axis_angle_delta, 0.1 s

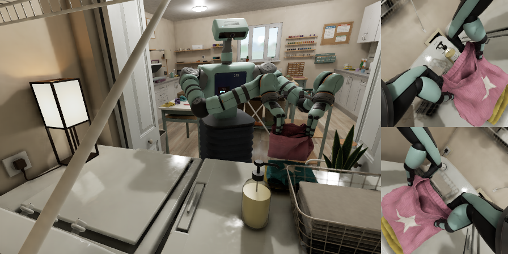R 526 34 190, 12 4 -99, 97 -21 11, 1, tips 14 26 105, 18 40 105, 4 39 106. L 575 124 189, 3 -12 -99, -71 70 -11, 1, tips 12 -27 105, 18 -41 105, 5 -41 105. Base. Camera 1128 -373 470, -93 11 -35, 14 99 -6

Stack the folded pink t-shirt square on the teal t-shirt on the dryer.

right position: 0.6 -0.4 -0.8; rotation: 0.64 0.21 -0.74 0.1; gripper: 0.0; thumb: 0.2 2.7 -1.1; index: -0.3 -1.7 -0.9; middle: 0.0 -0.9 -0.5
left position: 0.5 -0.4 -0.8; gripper: 0.0; thumb: 0.3 -2.8 -1.2; index: -0.2 1.8 -0.9; middle: 0.0 0.7 -0.4
base: 0.0 0.0 0.0
